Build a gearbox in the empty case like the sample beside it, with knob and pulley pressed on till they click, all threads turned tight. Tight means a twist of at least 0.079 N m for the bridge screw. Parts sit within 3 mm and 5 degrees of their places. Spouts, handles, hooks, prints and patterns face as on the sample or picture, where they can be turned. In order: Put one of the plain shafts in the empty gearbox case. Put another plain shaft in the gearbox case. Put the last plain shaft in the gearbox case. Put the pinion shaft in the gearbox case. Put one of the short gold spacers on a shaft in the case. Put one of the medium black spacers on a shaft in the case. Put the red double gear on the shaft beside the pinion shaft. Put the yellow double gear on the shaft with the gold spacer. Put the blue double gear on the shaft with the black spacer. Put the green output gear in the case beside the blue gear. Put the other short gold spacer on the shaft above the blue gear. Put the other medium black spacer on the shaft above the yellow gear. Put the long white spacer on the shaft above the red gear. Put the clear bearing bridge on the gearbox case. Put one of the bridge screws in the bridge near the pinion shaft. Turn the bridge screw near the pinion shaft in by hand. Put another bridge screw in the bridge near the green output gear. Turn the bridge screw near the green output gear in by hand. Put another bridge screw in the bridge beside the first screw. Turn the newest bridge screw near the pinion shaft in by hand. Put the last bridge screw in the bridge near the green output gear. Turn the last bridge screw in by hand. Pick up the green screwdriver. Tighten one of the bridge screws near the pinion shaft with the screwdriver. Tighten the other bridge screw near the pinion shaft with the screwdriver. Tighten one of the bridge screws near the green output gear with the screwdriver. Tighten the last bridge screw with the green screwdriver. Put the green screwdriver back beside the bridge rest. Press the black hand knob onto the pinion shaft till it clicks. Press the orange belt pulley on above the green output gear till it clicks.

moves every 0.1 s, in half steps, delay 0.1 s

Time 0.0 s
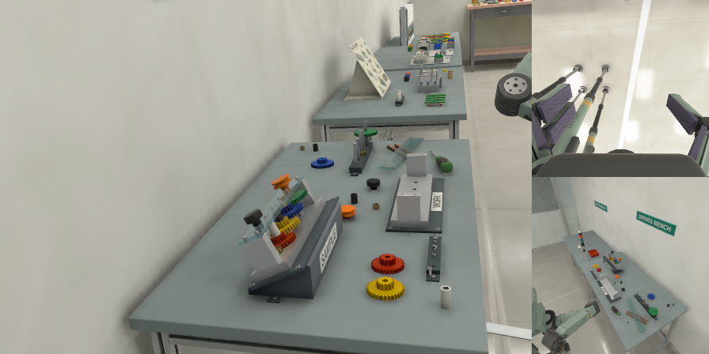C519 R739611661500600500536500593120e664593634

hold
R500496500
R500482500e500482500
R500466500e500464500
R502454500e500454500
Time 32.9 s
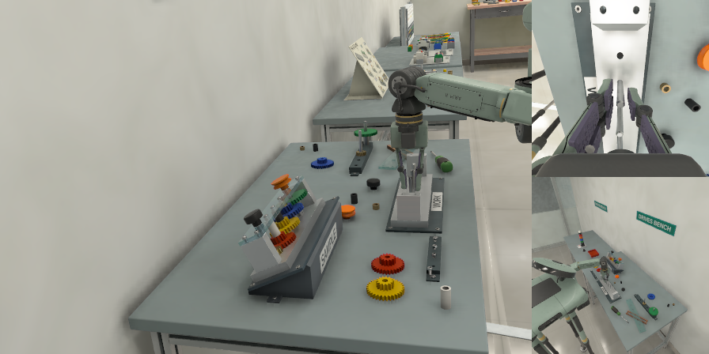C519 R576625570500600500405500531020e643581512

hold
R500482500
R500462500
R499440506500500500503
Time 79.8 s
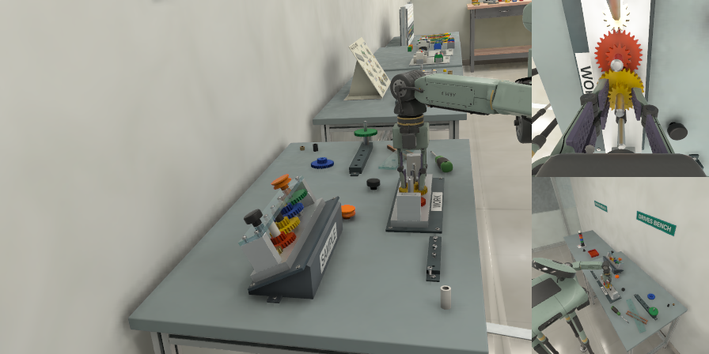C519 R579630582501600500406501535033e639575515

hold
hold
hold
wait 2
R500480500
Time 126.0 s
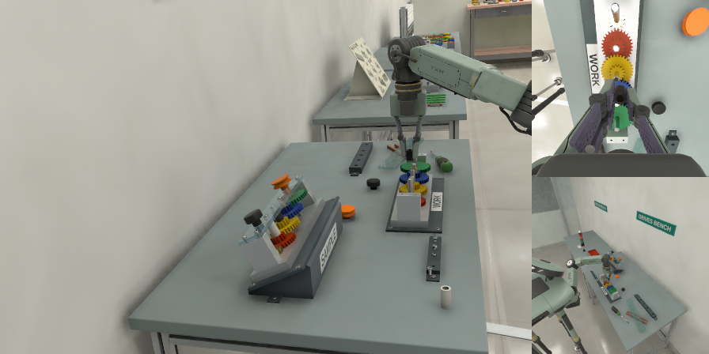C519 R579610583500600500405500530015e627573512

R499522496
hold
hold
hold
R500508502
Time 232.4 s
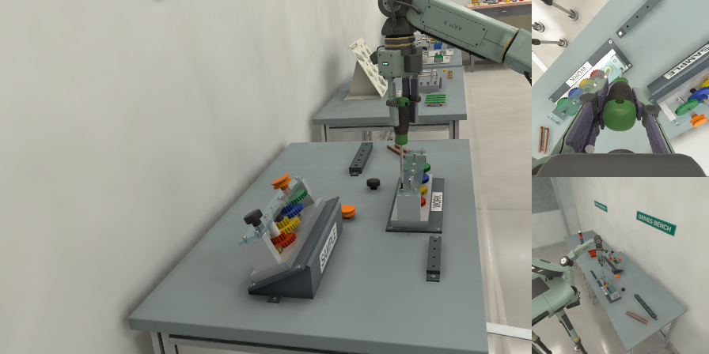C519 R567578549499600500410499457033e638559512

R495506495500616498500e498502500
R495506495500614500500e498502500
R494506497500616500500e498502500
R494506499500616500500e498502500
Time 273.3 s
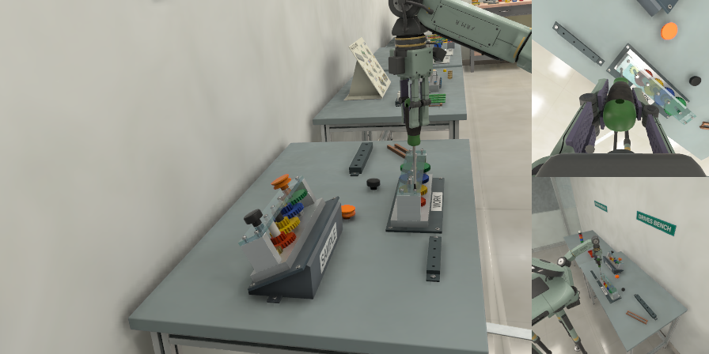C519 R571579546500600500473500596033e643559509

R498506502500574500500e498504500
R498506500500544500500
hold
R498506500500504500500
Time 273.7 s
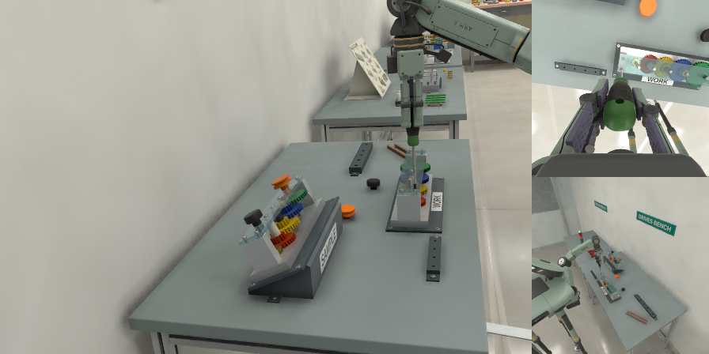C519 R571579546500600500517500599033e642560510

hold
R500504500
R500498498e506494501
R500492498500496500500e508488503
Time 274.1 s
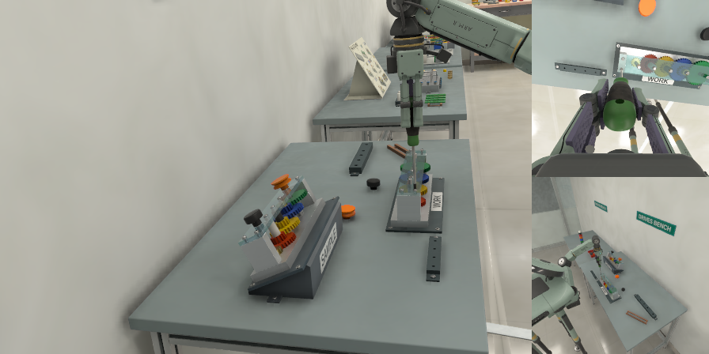C519 R571579546500600500517500598033e642560510

R500492498500472500500e511480506
R502496498500444500500e513482504
R503498496500416500500e510492502
R503500496500398502500e506498499
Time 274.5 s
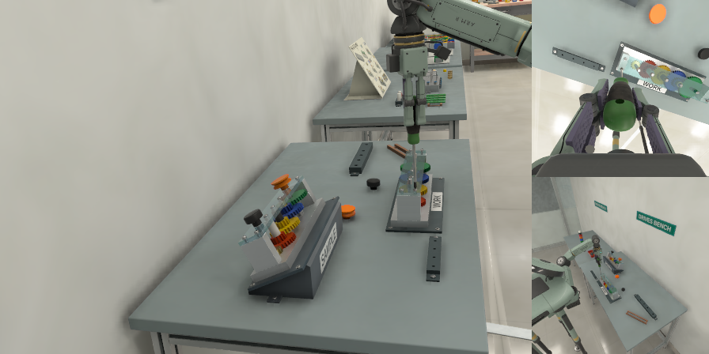C519 R571577546500600500488500599033e644556511

R504500499500388500500e503502496
R506500499500384500500e501504496
R506500501500386500500e503504496
R506500501500388500500e504500499
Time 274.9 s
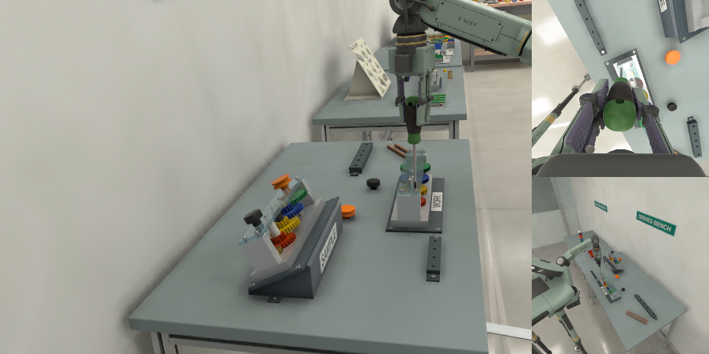C519 R572578546500600500418500557033e645557510

R506498503500388500500e502500498
R504500503500384500500e498502498
R503500505500386500500e498502500
R501500504500386500500e500500502
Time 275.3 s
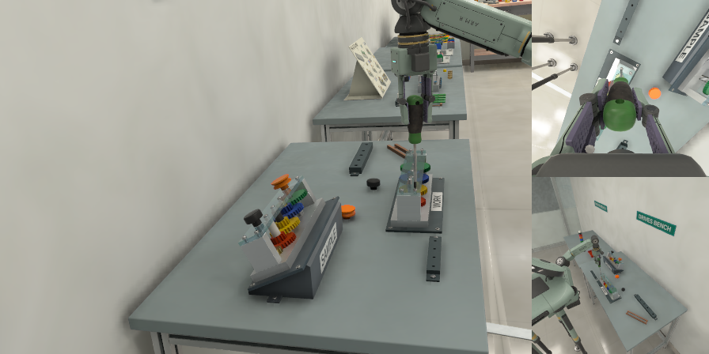C519 R573578546500600500403500476033e645557510

R501498506498388500500e500498502
R501498506500388500500e498498502
R499500506500384500500e500498502
R497500504500386500500e498500502
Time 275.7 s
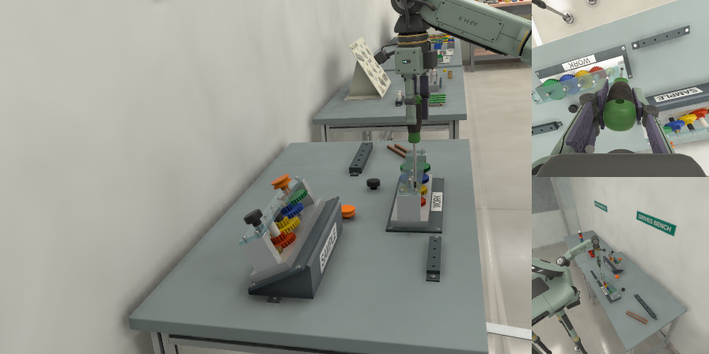C519 R573577547500600500453500411033e645557510

R497500504498384500500e496500501
R497500504498384500500e498498502
R495500503500388502500e498498502
R494500501500386502500e498500502
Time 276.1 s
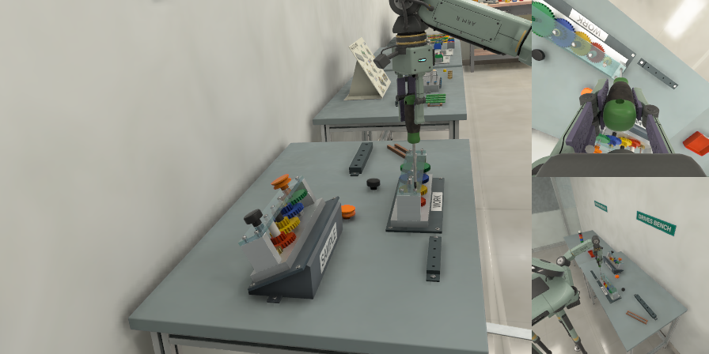C519 R573578548501600500537500407033e644556511

R494500501500386500500e495500503
R496500499500390500500e495500503
R496500499500404500500e496500501
R498500500500426500500
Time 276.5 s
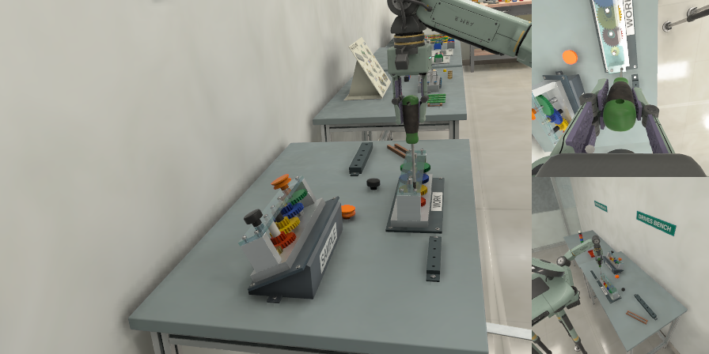C519 R572578548500600500594500465033e644556511

R498506500500460500500
R500510500500484500500
R500508500
hold
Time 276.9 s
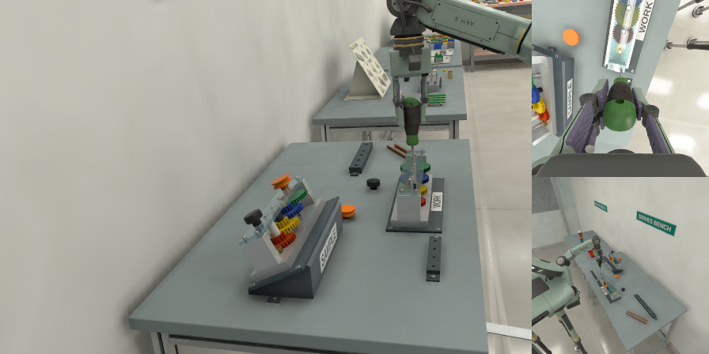C519 R571579548500600500600500490033e645555511

hold
R500504500500530500500
R502504500500562500500
R502504500502588500500
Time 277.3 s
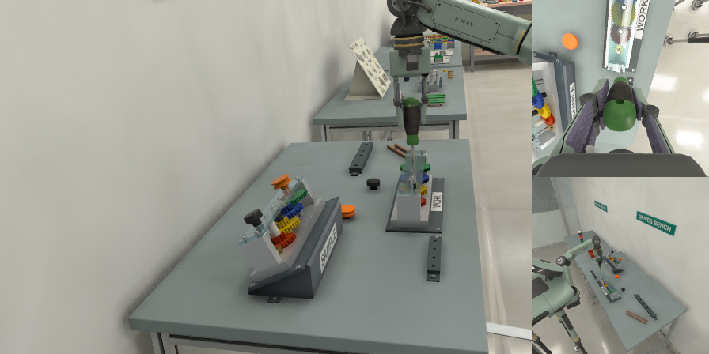C519 R572579548500600499597500476033e644556511

R504504501502606500500e490522490
R504504501502616500500e501510494
R504504499502616500500e505504495
R505504497502616498500e505504495
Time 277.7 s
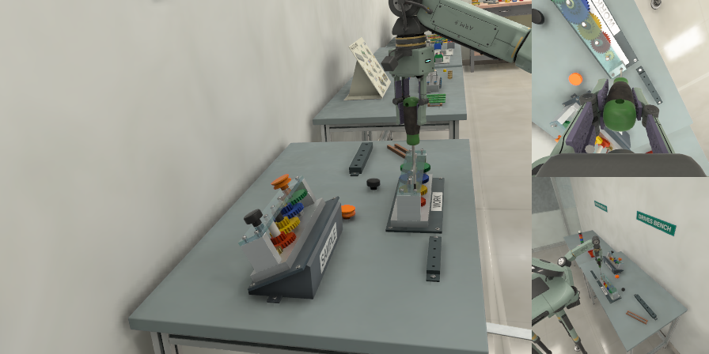C519 R573579548500600500553500415033e642559510

R503506496502616498500e505502497
R503506496500618500500e505504497
R503506496500618500500e505504497
R501506494502618498500e505502497
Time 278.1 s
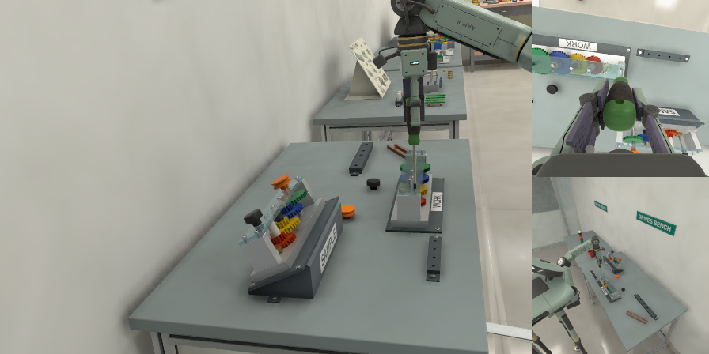C519 R573579548500600499471499404033e643560509

R499506494502616498500e503502496
R499506494500616498500e501504496
R497506495500618500500e500504498
R497506495500616498500e500502500
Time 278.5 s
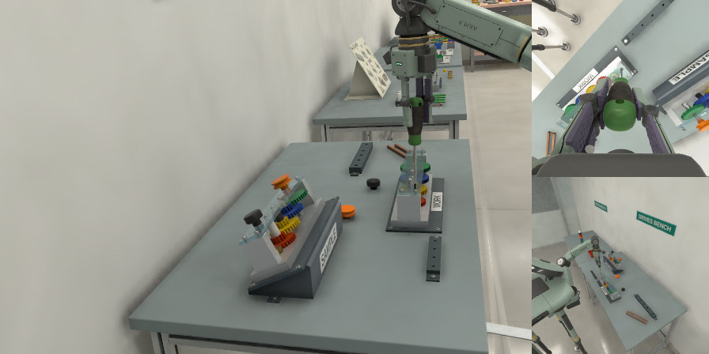C519 R573579546500600500409500459033e644560509

R495506495500616498500e498502500
R494506497500618500500e498502500
R494506497500618500500e498502500
R494506499500616500500e496502499
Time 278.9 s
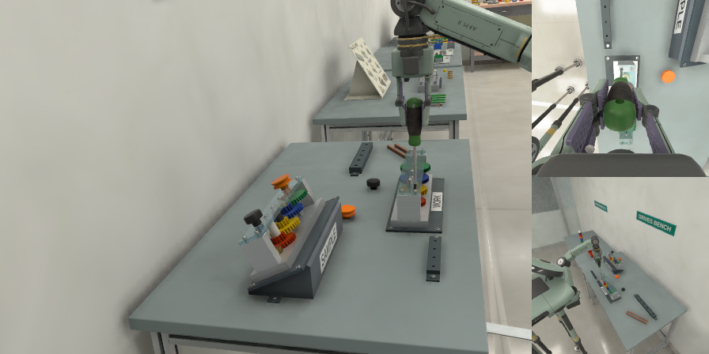C519 R573579546500600500409500542033e644560509

R494506499500616498500e496502501
R494506501500616498500e496502501
R494506501500614500500e496502501
R496506501500600500500e496502499
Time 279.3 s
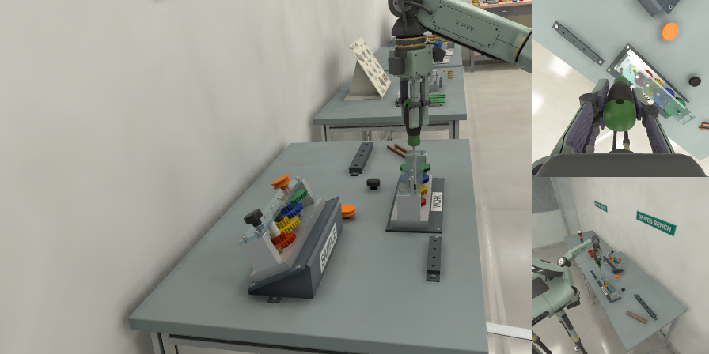C519 R571579546500600500472500596033e643560509

R498504502500576500500e498502500
R498504502500544500500
hold
hold
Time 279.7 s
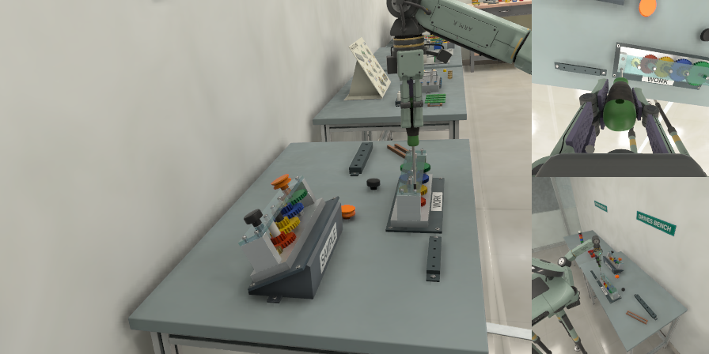C519 R571579546500600500517500598033e642560510

R500498500
R500494500500496500500e508488503
R500492498500476500500e513480506
R503496496500448500500
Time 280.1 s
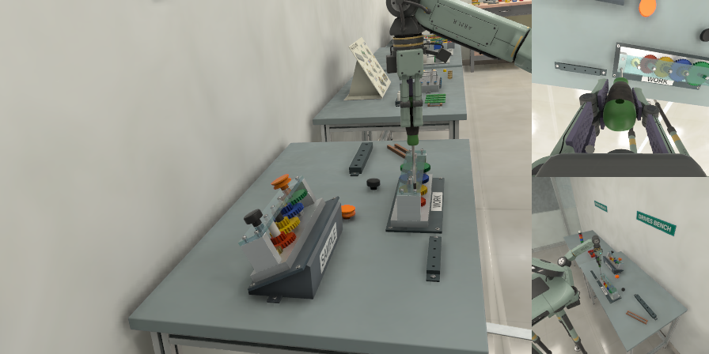C519 R571578546500600500514500599033e642559510

R503500496500422500500e510494500
R503500496500404502500e505502497
R504500499500398500500e505500497
R506498499500394500500e504498499
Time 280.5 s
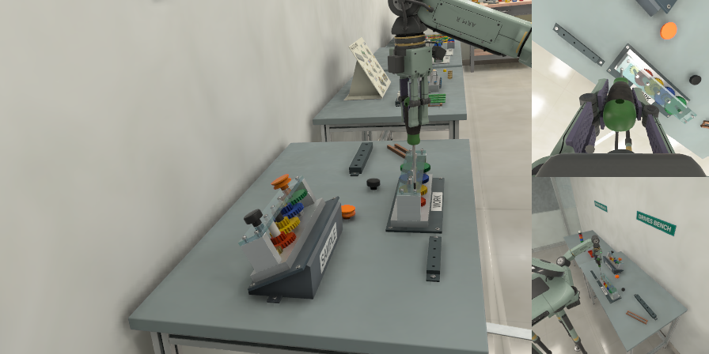C519 R572578546500600500455500589033e644557510

R506498501500396500500e502502498
R504500501500396500500e501506496
R504500501500396500500e500502498
R504500503500394500500e502500498
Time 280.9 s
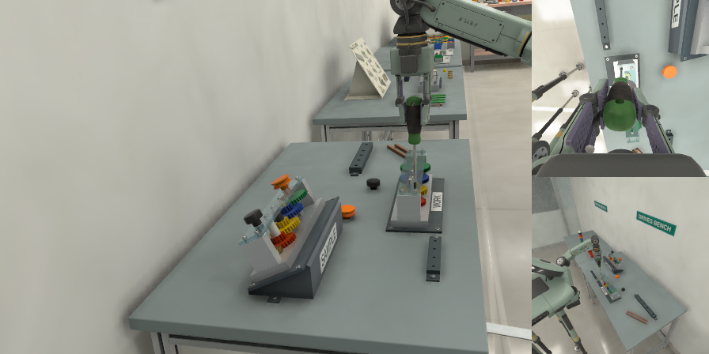C519 R573578546500600500405500531033e645557510

R504500503500396500500e502500498
R503500505500396500500e498502500
R503500505500396500500e500502500
R501500504498398500500e500498502
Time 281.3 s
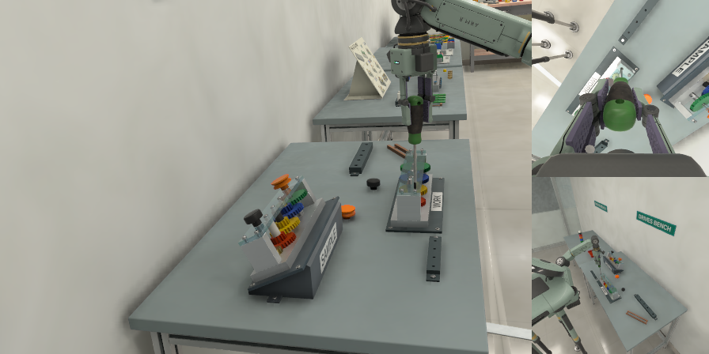C519 R573578546500600500411500455033e645557510

R499498504498394500500e498498502
R499498506500396500500e498498502
R499500504500410502500e502498500
R500502502500434500500e500500500
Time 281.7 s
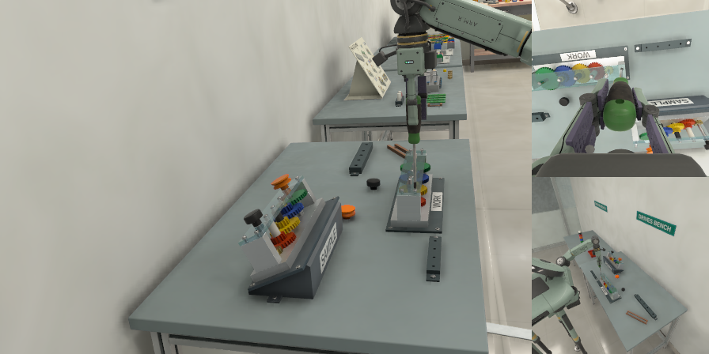C519 R573578548500600500467500406033e645557510

R500506502500462500500
R500510502
R500508500
R500506500
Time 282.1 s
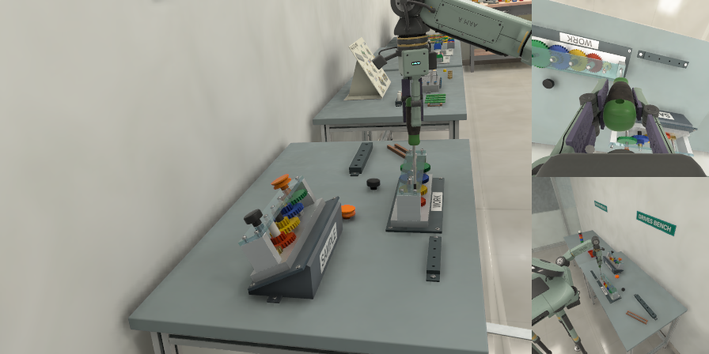C519 R573579548500600499490499401033e645556510

hold
hold
R500506498502526498500
R501506496502556498500
R501506496502582498500e489522492
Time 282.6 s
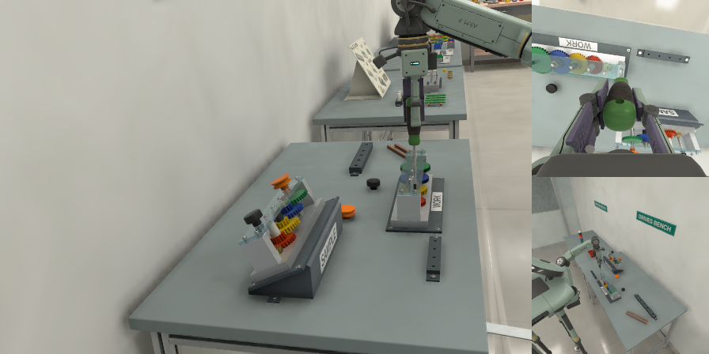C519 R573579548500600500477500403033e645557510

R501506496500600498500e497510495
R501506496500608498500e500504498
R499506496500612498500e500504498
R497506495500612498500e500504498
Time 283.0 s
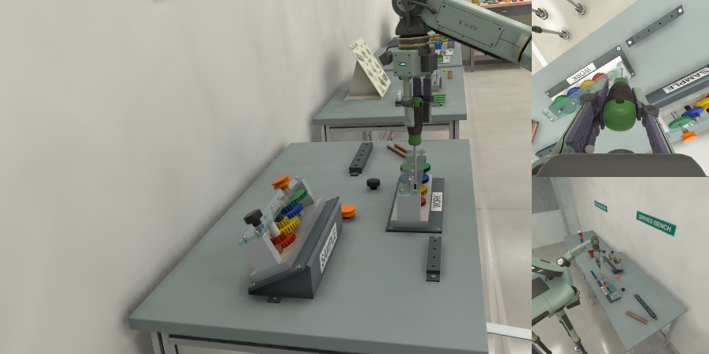C519 R574579547500600500419500441033e644560509

R500500500500496500500e500500500
hold
hold
hold
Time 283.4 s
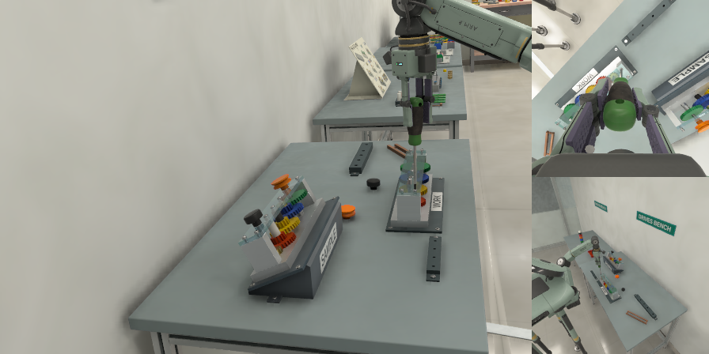C519 R574579547500600500414499449033e644560509

hold
R498504500500514500500
R498506498502528498500e498504498
R498508498502534498500
R498508498500534500500e502502498
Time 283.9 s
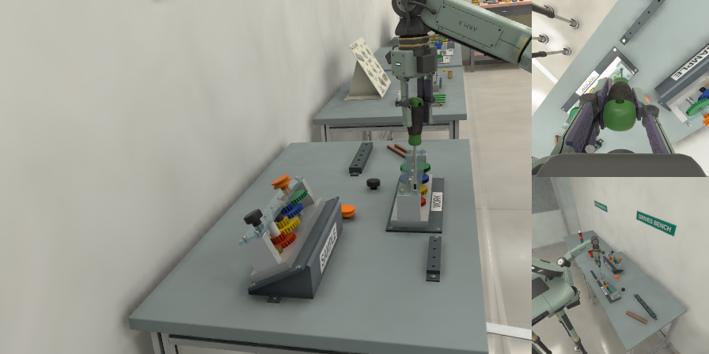C519 R573579546500600500408500460033e644560509

R498508500500522500500e502500500
hold
hold
R500496510500500500500
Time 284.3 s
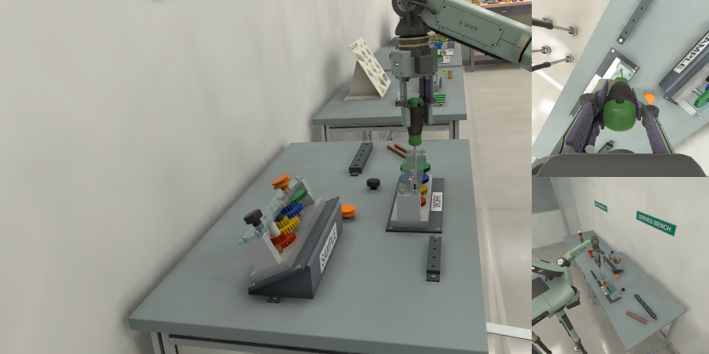C519 R573579546500600500405500470033e644560509

R504484523500492500500
R515484557502472500500
R526492588502452498500e489480518
R529498602500440500500e488474522
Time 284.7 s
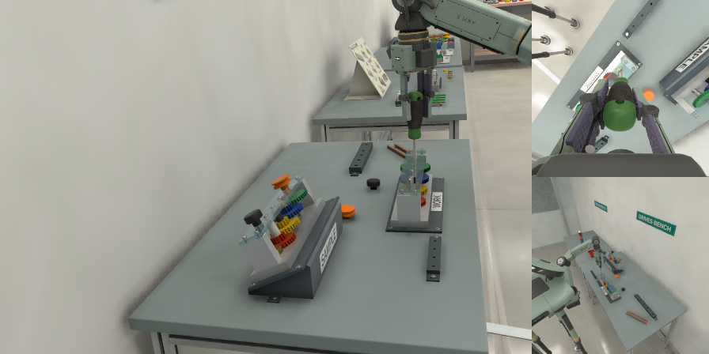C519 R576577555500600500410500456033e644557511

R531500605500438500500e487474526
R535500605502438500500e483474530
R534500607502436500500e474478534
R533498607502436500500e461486536
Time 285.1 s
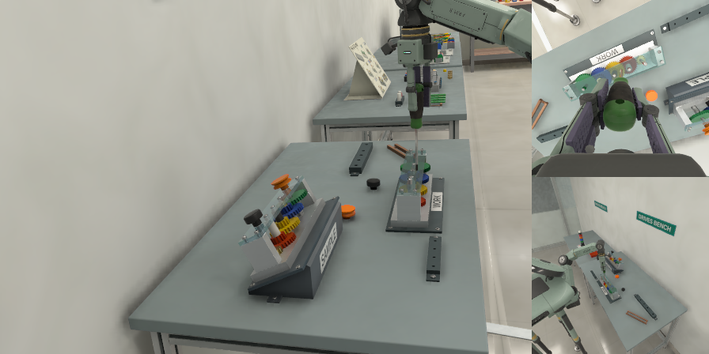C519 R582577577500600500439500421033e641551516

R534498609500436500500e448494542
R533500605500438500500e442500545
R531500605502438500500e439502550
R531500605502438500500e440502557
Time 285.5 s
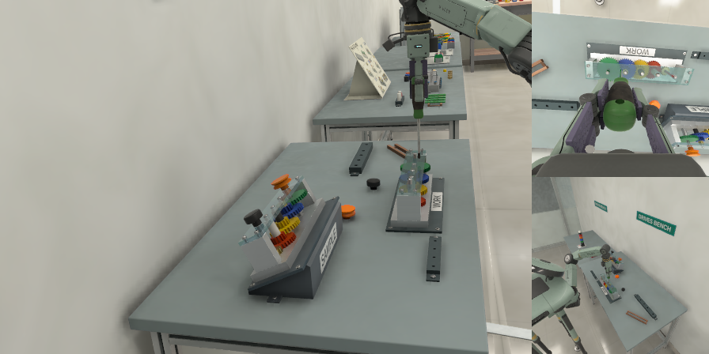C519 R590576601500600499482499402033e631549525

R529500594502444500500e445502560
R520500572502456500500e457504550
R512500549502468500500e472502536
R507500521e487502516
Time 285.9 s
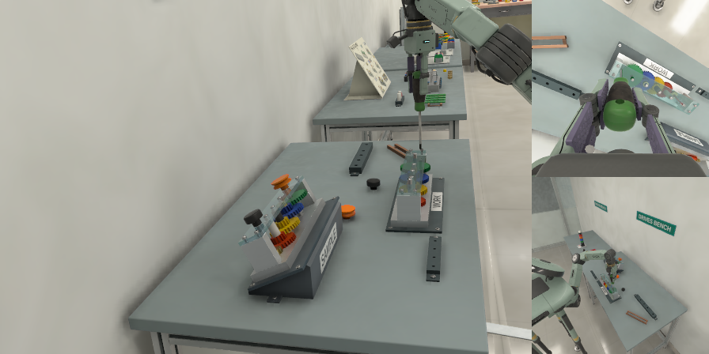C519 R595577619500600500519500402033e619549538

R503498507
R500498500500498498500
hold
R500500500500500500500
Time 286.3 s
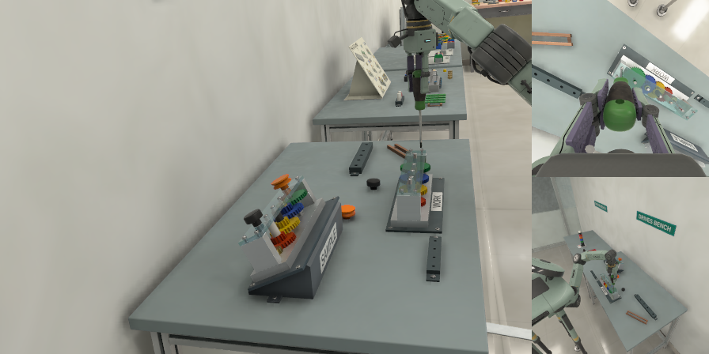C519 R596576621501600500524500403033e617549540

R500502500
R502508498e492510497
R504514499500506500500e484520497
R504510499500530500500e476530500
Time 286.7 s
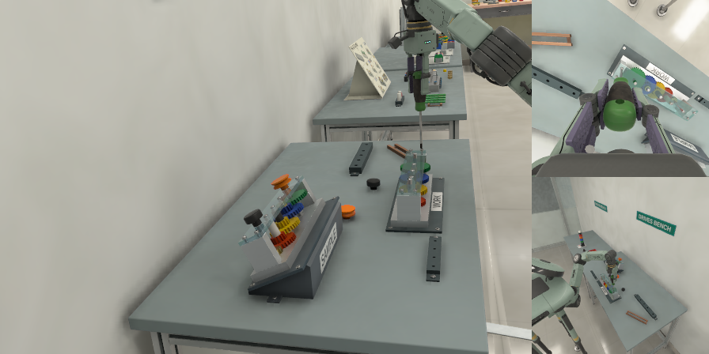C519 R596578620500600500523500403033e617550540

R504506499500558500500e467538504
R503504496500586500500
R501504496500606498500e466544508
R501504496500612498500e486522502
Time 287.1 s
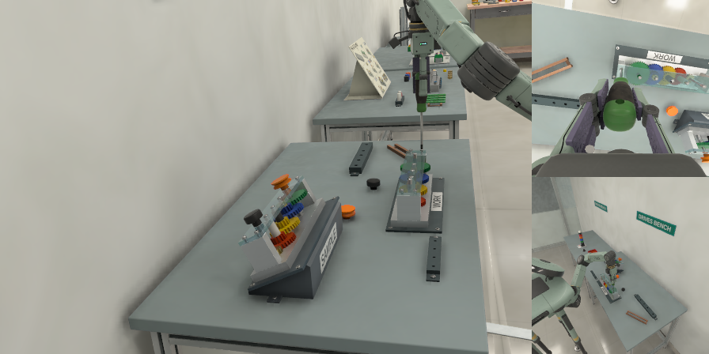C519 R597578620499600500473500404033e610558541

R501504494500614498500e499508496
R499504494500616498500e501504492
R497504495500614498500e501502494
R497504495498614500500e503500496
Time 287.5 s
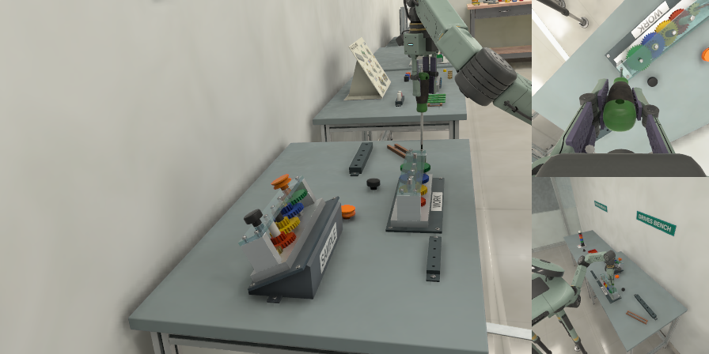C519 R597578619500600500411500455033e609560540

R497506495498616500500e503502496
R494504497498616500500e501502496
R494504497498614500500e500500498
R494504499498614500500e500500498
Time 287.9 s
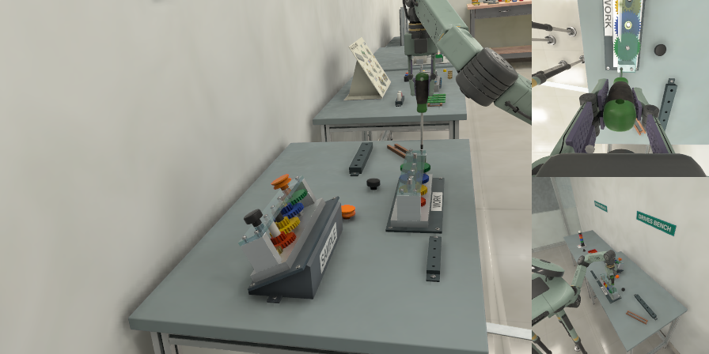C519 R596578618500600500408500539033e609560540

R494504499498614500500e500500500
R494504501498616500500e500500502
R493504503498616500500e500500502
R495504503498614500500e500498502
